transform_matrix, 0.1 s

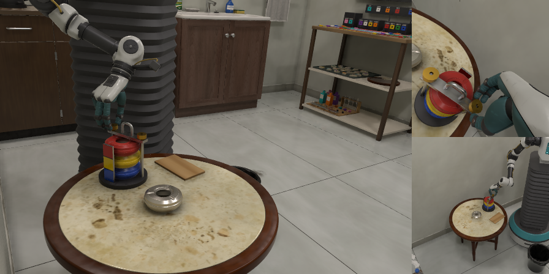R 136 -474 656, 0 0 -100, -28 -96 0, 28, tips 15 25 124, 24 68 125, 6 68 125, -10 42 58, -22 41 53. Base. Camera 582 -1371 1030, -17 91 -38, 98 21 6
matrix: 0.960 -0.280 -0.004 0.136 -0.280 -0.960 0.000 -0.474 -0.004 0.001 -1.000 0.656; gripper: 0.028; thumb: 0.015 0.025 0.124; index: 0.024 0.068 0.125; middle: 0.006 0.068 0.125; ring: -0.010 0.042 0.058; little: -0.022 0.041 0.053
base: 0.000 0.000 0.000

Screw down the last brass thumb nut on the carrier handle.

matrix: 0.981 0.195 -0.002 0.137 0.195 -0.981 -0.001 -0.475 -0.002 0.000 -1.000 0.656; gripper: 0.027; thumb: 0.015 0.026 0.125; index: 0.024 0.068 0.126; middle: 0.006 0.068 0.126; ring: -0.010 0.042 0.062; little: -0.021 0.040 0.056
